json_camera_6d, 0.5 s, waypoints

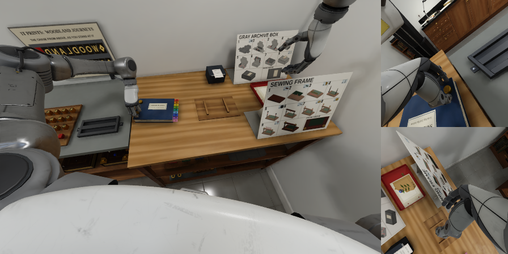R 369 -267 489, -27 -9 96, 46 86 21, 60, tips 12 13 134, 25 88 135, 7 89 136, -11 89 131. L -312 -90 726, -1 54 84, -14 -84 53, 33, tips 15 -26 134, 26 -75 135, 6 -75 135, -11 -43 71. Base. Head 9 57. Camera 1506, 0 -54 -84
{"right": {"position": [0.369, -0.267, 0.489], "rotation": [0.844, -0.499, 0.195, 0.462, 0.862, 0.209], "gripper": 0.060, "thumb": [0.012, 0.013, 0.134], "index": [0.025, 0.088, 0.135], "middle": [0.007, 0.089, 0.136], "ring": [-0.011, 0.089, 0.131]}, "left": {"position": [-0.312, -0.090, 0.726], "rotation": [-0.990, 0.116, -0.083, -0.142, -0.836, 0.530], "gripper": 0.033, "thumb": [0.015, -0.026, 0.134], "index": [0.026, -0.075, 0.135], "middle": [0.006, -0.075, 0.135], "ring": [-0.011, -0.043, 0.071]}, "base": [0.000, 0.000, 0.000], "head": [0.161, 1.000]}

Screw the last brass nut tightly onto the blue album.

{"right": {"position": [0.368, -0.267, 0.489], "rotation": [0.844, -0.500, 0.194, 0.462, 0.862, 0.208], "gripper": 0.059, "thumb": [0.012, 0.013, 0.134], "index": [0.025, 0.088, 0.135], "middle": [0.007, 0.088, 0.136], "ring": [-0.011, 0.088, 0.131]}, "left": {"position": [-0.313, -0.086, 0.730], "rotation": [-0.288, 0.808, -0.514, -0.957, -0.245, 0.153], "gripper": 0.032, "thumb": [0.015, -0.026, 0.134], "index": [0.026, -0.075, 0.135], "middle": [0.006, -0.075, 0.135], "ring": [-0.011, -0.043, 0.071]}, "base": [0.000, 0.000, 0.000], "head": [0.160, 1.000]}
